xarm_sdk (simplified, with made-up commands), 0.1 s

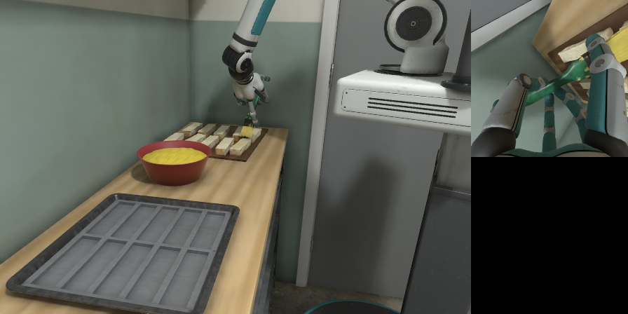R 559 -181 973, 16 -75 -64, 98 20 0, 18, tips 0 -17 147, 89 -29 145, 10 13 146, -10 14 147, -96 -31 142. Base. Camera -24 903 1205, 49 -80 -34, -85 -52 2
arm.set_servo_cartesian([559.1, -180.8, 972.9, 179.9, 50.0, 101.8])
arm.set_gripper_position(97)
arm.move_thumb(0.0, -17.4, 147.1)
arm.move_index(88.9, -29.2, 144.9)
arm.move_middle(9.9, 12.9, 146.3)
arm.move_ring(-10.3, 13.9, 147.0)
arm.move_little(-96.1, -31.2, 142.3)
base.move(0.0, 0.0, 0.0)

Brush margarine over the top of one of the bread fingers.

arm.set_servo_cartesian([551.0, -139.1, 976.7, 180.1, 50.2, 101.8])
arm.set_gripper_position(15)
arm.move_thumb(0.0, 12.0, 126.7)
arm.move_index(89.8, -29.6, 145.0)
arm.move_middle(10.7, -8.3, 136.0)
arm.move_ring(-10.1, -10.3, 134.8)
arm.move_little(-95.8, -31.2, 142.5)
base.move(0.0, -0.1, 0.0)
